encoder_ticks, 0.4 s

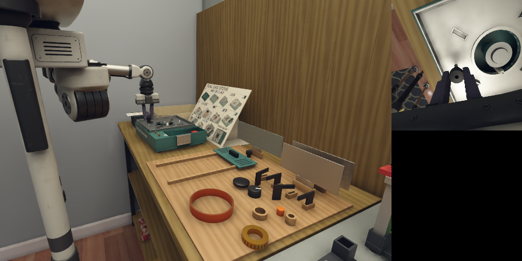R joints -102 105 89 113 76 84 -89, 562 317 965, 1 0 -100, 98 -19 1, 24. Torso joints 637. Base. Camera 139 -685 1217, 56 78 -29, 81 -58 1
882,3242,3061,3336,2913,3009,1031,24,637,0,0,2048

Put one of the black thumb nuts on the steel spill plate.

884,3230,3081,3343,2932,2994,1026,0,637,0,0,2048
